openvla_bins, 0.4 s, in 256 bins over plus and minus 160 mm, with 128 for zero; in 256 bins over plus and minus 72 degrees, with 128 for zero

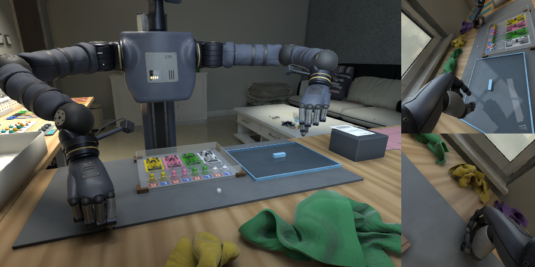R -188 181 487, 2 95 30, 53 25 -81, 7, tips 18 31 106, 18 63 108, 7 43 74, -10 40 66, -22 39 59. L 314 -10 736, 1 95 31, 54 -26 80, 7, tips 15 -31 125, 16 -63 126, 6 -43 74, -10 -40 66, -21 -39 59. Base. Camera 324, -2 -95 -30

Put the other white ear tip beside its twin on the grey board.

126 129 127 128 128 128 19 128 128 128 127 129 128 128 128 128 128 128 128 128 128 128 128 128 128 128 128 128 19 128 128 128 128 128 128 128 128 128 128 128 128 128 128 128 128 128 128
